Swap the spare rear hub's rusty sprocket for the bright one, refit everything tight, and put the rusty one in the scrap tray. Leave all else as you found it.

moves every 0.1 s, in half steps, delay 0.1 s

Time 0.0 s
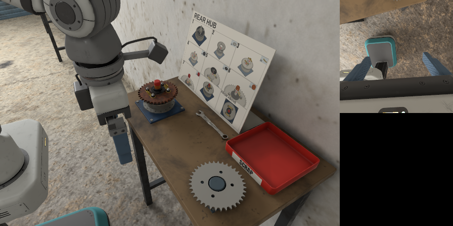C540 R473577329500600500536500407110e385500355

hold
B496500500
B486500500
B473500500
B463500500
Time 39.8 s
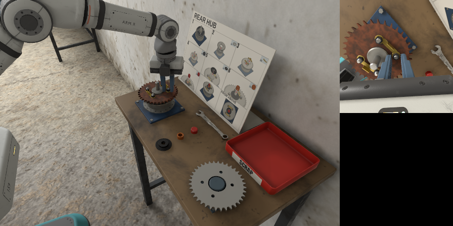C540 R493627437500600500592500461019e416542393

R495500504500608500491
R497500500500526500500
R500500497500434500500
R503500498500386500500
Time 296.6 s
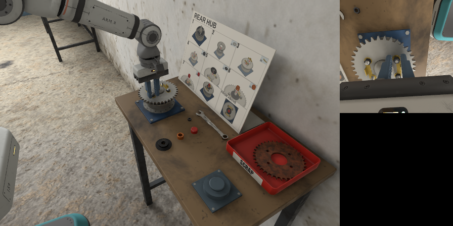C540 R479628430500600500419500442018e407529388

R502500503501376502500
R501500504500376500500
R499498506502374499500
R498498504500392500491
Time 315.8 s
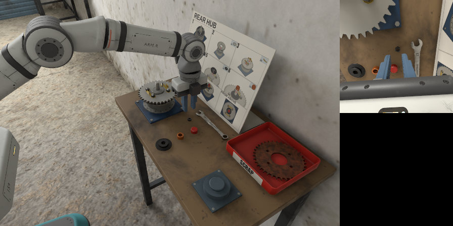C540 R512638417500600500587500550023e429556384

R502522499
hold
hold
hold
R500512500
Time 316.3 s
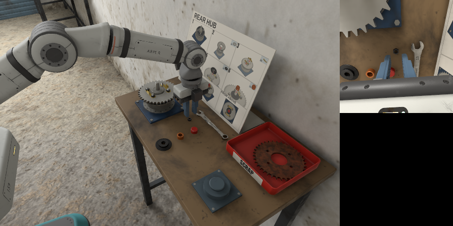C540 R513641417500600500587500550023e429557385

R500524500500502500500
R499530498
R499526498
R500520500
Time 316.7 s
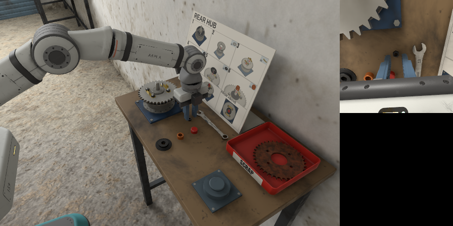C540 R513646417500600500587500549023e430559385

R500516500
hold
hold
hold
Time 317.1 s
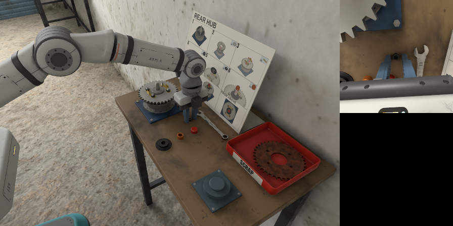C540 R513648417500600500587500549023e430560385

R498500501500500500487
hold
R500500500
hold
hold
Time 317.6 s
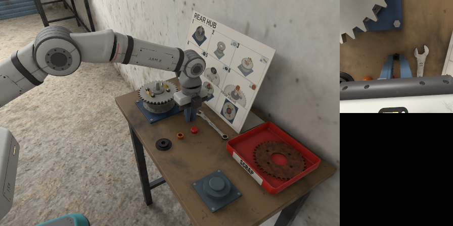C540 R513648417500600500587500549013e430560385

R500500500500500500497
R500500500500500500497
R500500500500500500497
R499500498500500500497
R499500498500500500497
R500500500500500500497
R500490500500500500497
R498472501500500500497
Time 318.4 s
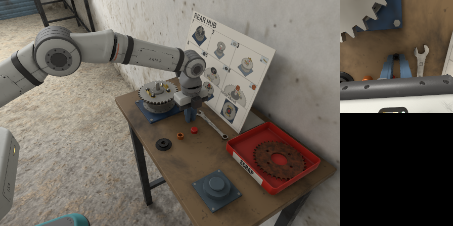C540 R513648417500600500587500549012e430560385

R495448504500504500497
R493426508500512500497
R484416519500530500500
R472414533500552500500
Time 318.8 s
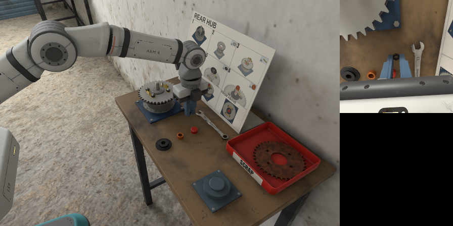C540 R512636418500600500590500544012e427554385

R460426547498572501500
R453442554498586501500
R452458556498592501500
R451468558500592500500
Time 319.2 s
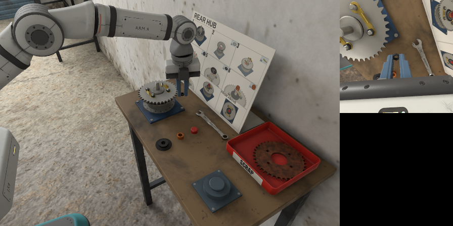C540 R504624427500600500600500500012e422547388

R450482560500592500500
R448490561500594500500
R450500560500584500500
R453508554500566500500
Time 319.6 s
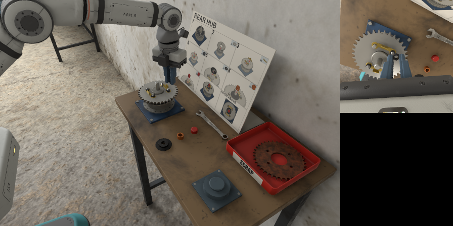C540 R493619441500600500573500432012e414541395

R465520541500544500500
R479526523501522502500
R492520509
R497510502500500500497
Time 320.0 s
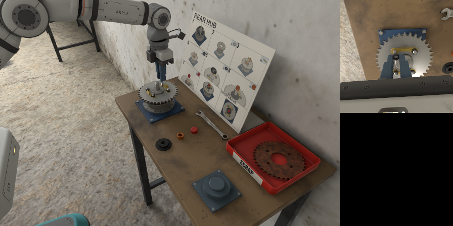C540 R486622448500600500553500415012e412541397

R500502500500500500497
hold
R500500497500500500497
R499500498500500500497
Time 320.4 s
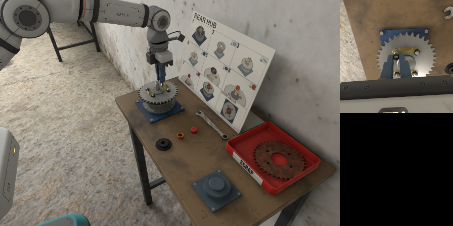C540 R486624448500600500552500415012e412541398

R498498501
R500498500500500500497
R500500500500500500497
hold
R500502500500500500497
R500508500500500500497
